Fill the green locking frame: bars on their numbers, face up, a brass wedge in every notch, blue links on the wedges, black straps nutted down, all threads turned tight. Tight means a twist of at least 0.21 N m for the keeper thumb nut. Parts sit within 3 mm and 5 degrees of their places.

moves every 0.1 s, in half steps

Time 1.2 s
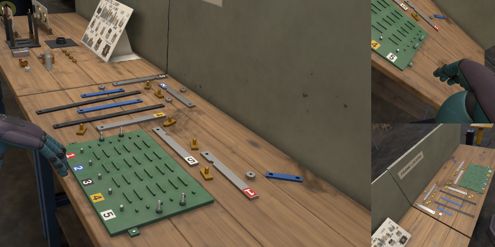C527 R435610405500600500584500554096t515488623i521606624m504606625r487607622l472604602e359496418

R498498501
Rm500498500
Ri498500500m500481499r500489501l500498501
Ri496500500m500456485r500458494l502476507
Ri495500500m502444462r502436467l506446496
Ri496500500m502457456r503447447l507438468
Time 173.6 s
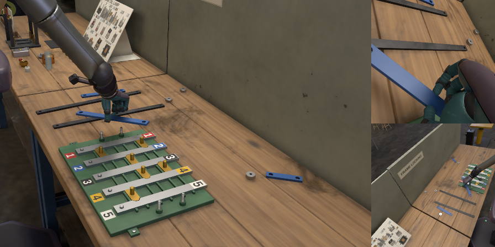C527 R449660560501600500525499597010t519529608i518563609m506545563r490543556l478541551e401538505

R526498368500550500500t500517490
R526498368498548501500
R525496367498548501500
R525496367500548500500
R525496367500548500500
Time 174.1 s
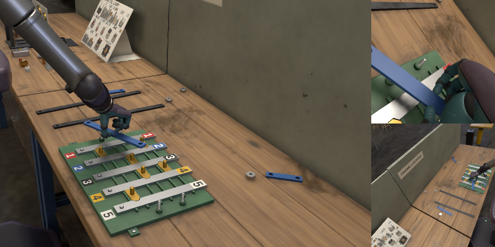C527 R454660532500600500557500582010t519529608i518563609m506545563r490543556l478541551e390538495

R523498368500550500500e464504471
R524496369500548500500e471504478
R523500375500546500500e477508479
R521504383500542500500e482514480
R518510404499536498500e489518483
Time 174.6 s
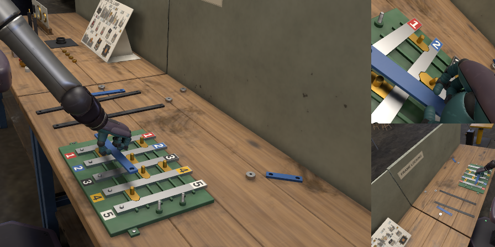C527 R459661506500600501581500559010t519529608i518563609m506545563r490543556l478541551e384540489

R513514429499526498500t499517490e496518486
R507512460499516498500e499514491
R502506482e501508494
Re501504497
hold
hold
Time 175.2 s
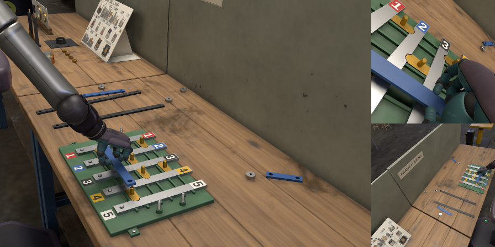C527 R460663499501600500586499551010t517529608i518563609m506545563r490543556l478541551e383543487

hold
hold
hold
R497496502
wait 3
R498490501498500501500
R497486499
R493486497
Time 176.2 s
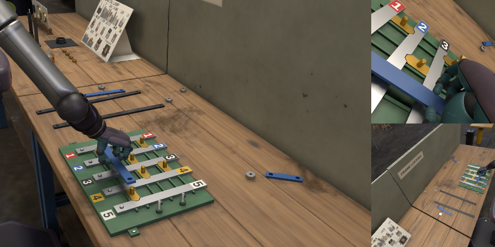C527 R460662499500600500586500551010t517529608i518563609m506545563r490543556l478541551e383542488

R488492496497500499500
R488502496
R492510498496500498500
R497512499
R502510503497496499500
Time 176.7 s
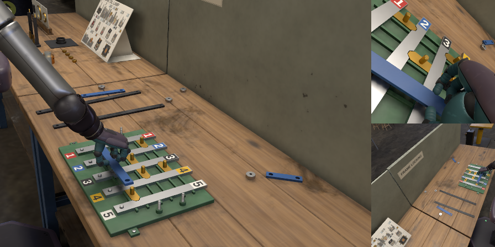C527 R459664498501600498586500551010t517529608i518563609m506545563r490543556l478541551e382542487

R506504506500494500500
R507500507500490500500
hold
R502496503t499516490i504480487
hold
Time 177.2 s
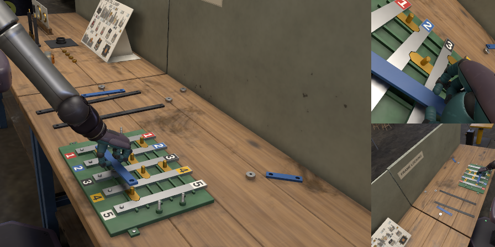C527 R460664499501600498584500555010t517529607i518563609m506545563r490543556l478541551e383544487

hold
hold
hold
R497498499503500501500
R496502498506500501500
R496506498508500502500
